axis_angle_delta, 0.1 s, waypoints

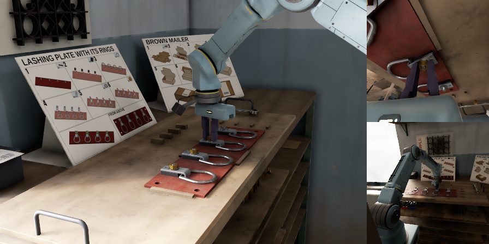R 642 -158 866, -1 -1 -100, 95 -31 -1, 17. Base. Camera 256 816 1187, 41 -87 -26, -91 -42 -2

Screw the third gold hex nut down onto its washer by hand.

position: 0.0 -0.1 -0.1; rotation: -0.02 -0.02 -1.00 15.3; gripper: 1.6
base: 0.0 0.0 0.0
